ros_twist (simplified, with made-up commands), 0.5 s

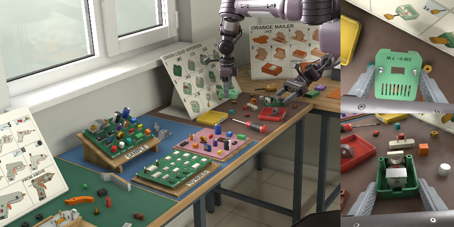R 451 -84 758, 21 87 -44, 97 -23 -1, 65. L 572 129 822, 0 0 -100, 57 -82 0, 65. Base. Camera -827 1508 1478, 75 -56 -36, -62 -78 -6

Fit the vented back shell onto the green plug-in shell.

right_twist: {linear: {x: 0.000, y: 0.000, z: 0.000}, angular: {x: 0.00, y: 0.00, z: 0.00}}
right_gripper: {position: 0.056}
left_twist: {linear: {x: -0.120, y: -0.182, z: 0.026}, angular: {x: 0.00, y: -0.01, z: 0.71}}
left_gripper: {position: 0.056}
cmd_vel: {linear: {x: 0.000, y: 0.000}, angular: {z: 0.000}}
